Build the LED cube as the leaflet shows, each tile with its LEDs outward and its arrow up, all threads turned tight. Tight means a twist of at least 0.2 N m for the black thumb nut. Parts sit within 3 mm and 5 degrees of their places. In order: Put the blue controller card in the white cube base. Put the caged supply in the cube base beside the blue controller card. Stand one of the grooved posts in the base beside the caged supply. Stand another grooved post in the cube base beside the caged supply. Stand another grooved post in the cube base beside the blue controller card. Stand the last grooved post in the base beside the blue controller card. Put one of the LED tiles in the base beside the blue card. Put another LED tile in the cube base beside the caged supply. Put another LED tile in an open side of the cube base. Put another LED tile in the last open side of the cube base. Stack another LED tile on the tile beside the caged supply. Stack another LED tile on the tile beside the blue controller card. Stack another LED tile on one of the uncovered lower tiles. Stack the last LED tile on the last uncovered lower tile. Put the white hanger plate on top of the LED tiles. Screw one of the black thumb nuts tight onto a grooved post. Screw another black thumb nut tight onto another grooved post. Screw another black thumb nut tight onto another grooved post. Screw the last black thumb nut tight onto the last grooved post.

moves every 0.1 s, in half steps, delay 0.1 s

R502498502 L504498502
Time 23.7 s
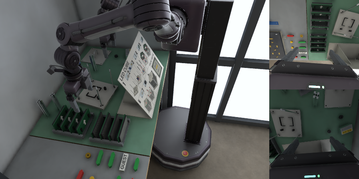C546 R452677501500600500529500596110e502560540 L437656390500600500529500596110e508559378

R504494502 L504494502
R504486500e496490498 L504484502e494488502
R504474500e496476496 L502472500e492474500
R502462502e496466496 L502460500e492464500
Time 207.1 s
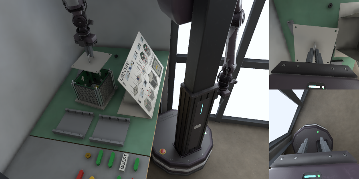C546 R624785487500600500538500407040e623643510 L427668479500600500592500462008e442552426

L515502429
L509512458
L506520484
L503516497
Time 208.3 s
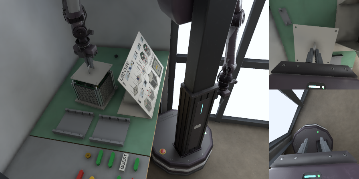C546 R625785487500600500538500407040e623643510 L428672463500600500592500461008e448544422

L498502487
hold
hold
hold
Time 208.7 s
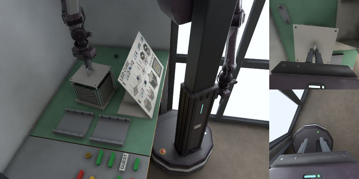C546 R625785487500600500538500407040e623643510 L427673461500600500592500461008e449543422

hold
hold
L503496503
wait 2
L503496500
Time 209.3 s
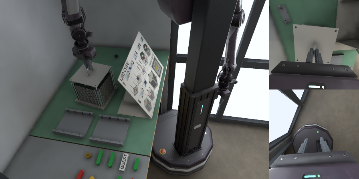C546 R625785487500600500538500407040e623643510 L427673461500600500592500461008e448543422

hold
L503498500
L503502500
L503504500
L501504498
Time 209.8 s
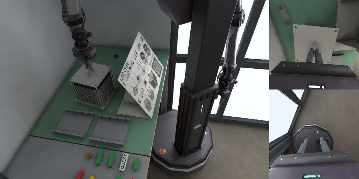C546 R625785487500600500538500407040e623643510 L428674461500600500592500461008e448544422

L501504498
L503506500
L503506500
L503506500
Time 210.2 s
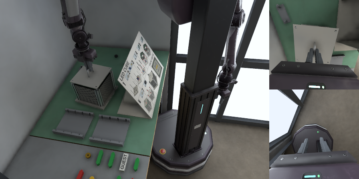C546 R625785487500600500538500407040e623643510 L427676461500600500592500461008e447545423

L503504500
L503504500
L503504500
L503506500502502501500
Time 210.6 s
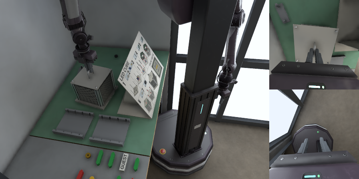C546 R625785487500600500538500407040e623643510 L427678461500600500592500461008e446546423

L503504500
L504500498
hold
L503496500
hold
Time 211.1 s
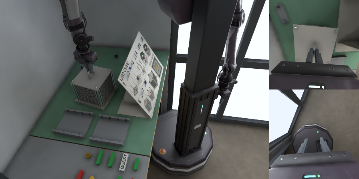C546 R625785487500600500538500407040e623643510 L427679461500600501592501461008e445547424

hold
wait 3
L503496500500500500518
L503498500
hold
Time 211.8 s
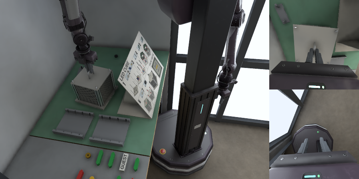C546 R625785487500600500538500407040e623643510 L427679461500600501592501461008e445547424

hold
hold
hold
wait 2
L509500511499498502518
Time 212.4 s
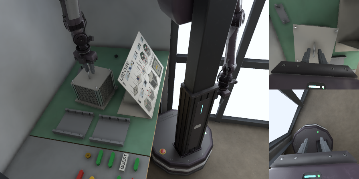C546 R625785487500600500538500407040e623643510 L427679461500600501592500461026e445547424

L516502527499496502500
L526504553500492500500
L532508577500488500500
L535512595500486500500
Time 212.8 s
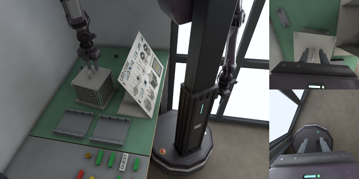C546 R625785487500600500538500407040e623643510 L431680470500600500594501465042e443550425

L533516606500486500500
L530526610498486499500
L530538607500486500500
L534548599500486500500
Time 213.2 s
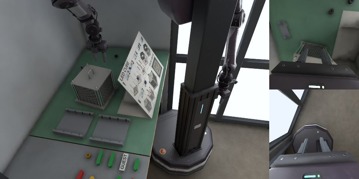C546 R625785487500600500538500407040e623643510 L438686493500600500597500475044e434565435

L540556592500486500500
L551558585500486500500
L560558577500486500500
L571556568502486501500e509572579
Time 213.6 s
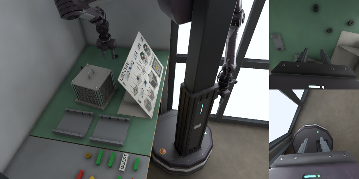C546 R625785487500600500538500407040e623643510 L448698513500600500599499486044e430584453

L581554556500488503500e515564575
L580550542500490500500
L573546528500492500500
L545540512
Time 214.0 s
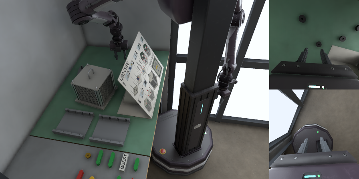C546 R625785487500600500538500407040e623643510 L464711525500600499600500495044e433599469

L519530503
L504516498
hold
hold
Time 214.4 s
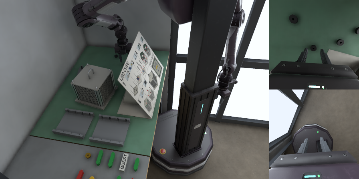C546 R625785487500600500538500407040e623643510 L468716526500600499600500496044e436605473

hold
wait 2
L500498497
hold
hold
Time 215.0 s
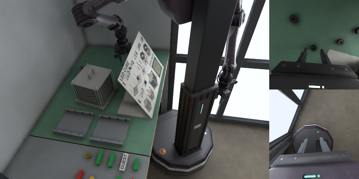C546 R625785487500600500538500407040e623643510 L468716526500600500600500496044e436605473

hold
L501506498500498500500
L500514497
L500524497
L500530497
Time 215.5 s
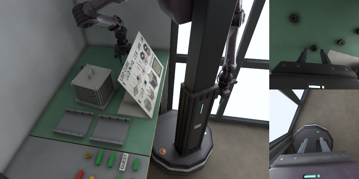C546 R625785487500600500538500407040e623643510 L468718526500600499600500497044e436606473

L501524498
L503514500
L501506498
L501502498
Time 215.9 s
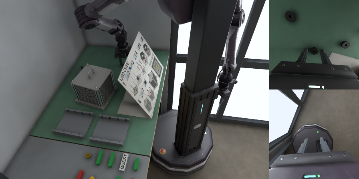C546 R625785487500600500538500407040e623643510 L468723526500600500600500497044e438608474

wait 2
L501498498500500500460
L501498498500500500460
L501498498502500501460
hold
